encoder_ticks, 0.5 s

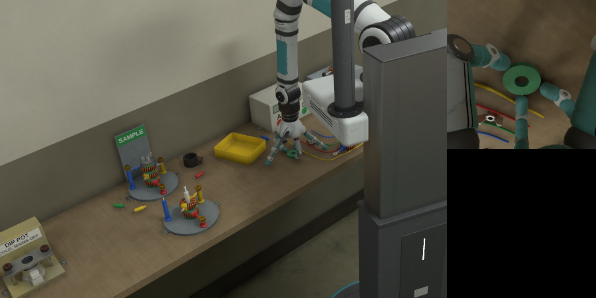R joints -24 62 114 1 5 23, 428 167 6, 0 0 -100, 100 0 0, 52, tips 0 -34 136, 112 -36 130, 20 27 135, -20 28 135, -113 -36 130. Torso joints 877. Base. Camera -1180 730 1078, 84 -16 -51, -27 -95 -14
1773,2749,3340,2059,2104,2313,52,0,-34,136,112,-36,130,20,27,135,-20,28,135,-113,-36,130,877,0,0,2048

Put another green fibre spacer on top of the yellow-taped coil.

1773,2764,3329,2060,2099,2311,51,0,-33,134,113,-36,129,20,27,135,-19,28,135,-112,-36,129,877,0,0,2048
